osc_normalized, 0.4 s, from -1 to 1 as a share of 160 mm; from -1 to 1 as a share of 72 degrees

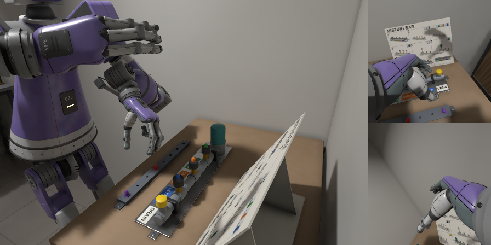R 416 -106 1316, 4 97 -24, 95 4 30, 96, tips 15 -12 123, 21 106 124, 4 106 125, -13 107 122. L 320 -10 1032, 4 -41 -91, -99 -10 0, 60, tips 15 -9 124, 24 -84 125, 6 -85 125, -10 -40 66. Base. Camera 712 -427 1356, -46 78 -42, 87 49 -4

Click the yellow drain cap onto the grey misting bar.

done
